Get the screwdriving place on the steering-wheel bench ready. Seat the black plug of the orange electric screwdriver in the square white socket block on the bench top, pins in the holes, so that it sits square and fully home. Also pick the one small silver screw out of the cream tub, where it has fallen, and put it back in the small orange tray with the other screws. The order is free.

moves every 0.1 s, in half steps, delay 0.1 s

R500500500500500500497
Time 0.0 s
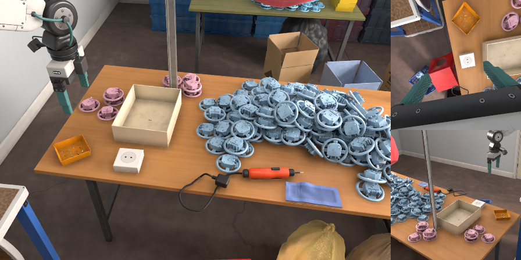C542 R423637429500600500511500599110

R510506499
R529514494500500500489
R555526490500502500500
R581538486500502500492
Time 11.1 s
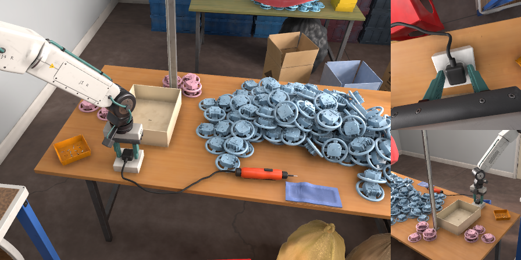C542 R448702438500600501401500510048

R511430545500526502495
R516452573500544502500
R521482596500560500491
R524498608500568500500
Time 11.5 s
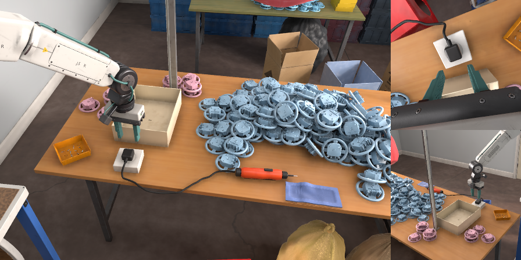C542 R450688447500600500405500530043

R523500612500568500496
R523502612500568500500
R524504608500568500496
R522512598502568498500
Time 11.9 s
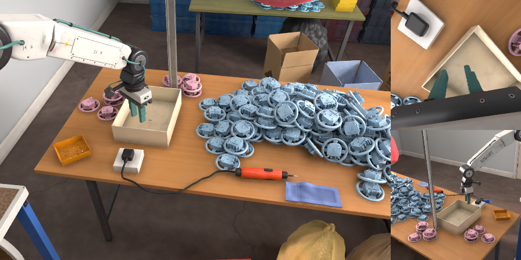C542 R455688472500600499432500573035

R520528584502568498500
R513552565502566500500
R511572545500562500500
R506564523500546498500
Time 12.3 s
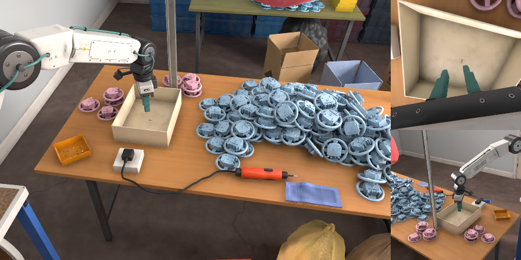C542 R459694490500600500477500597031

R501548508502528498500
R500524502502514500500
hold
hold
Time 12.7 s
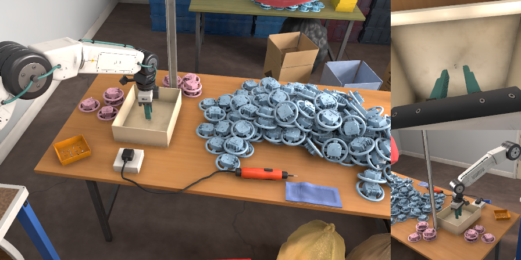C542 R459705494500600500502500600031

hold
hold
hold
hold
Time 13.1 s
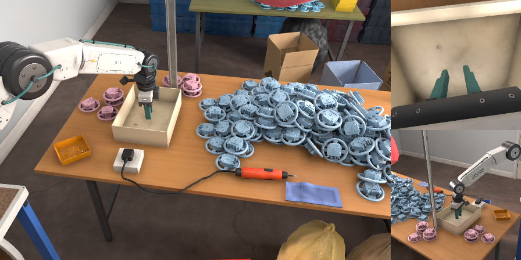C542 R459705494500600500502500600031

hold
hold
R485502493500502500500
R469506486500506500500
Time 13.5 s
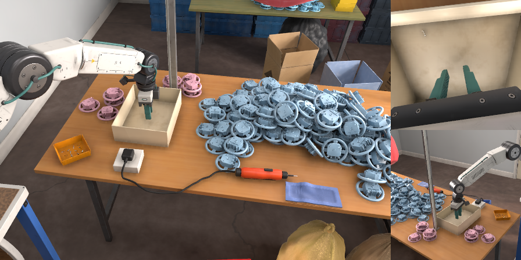C542 R459705494500600500502500600031

R455508480500508500500
R450512476500510500500
R459512483500508500500
R475516488500506500500
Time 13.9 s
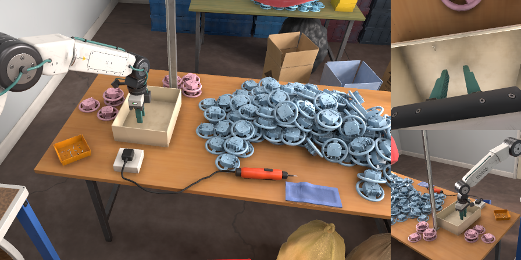C542 R450707490500600500508500600031

R487520493
R496518498
R498512500
hold
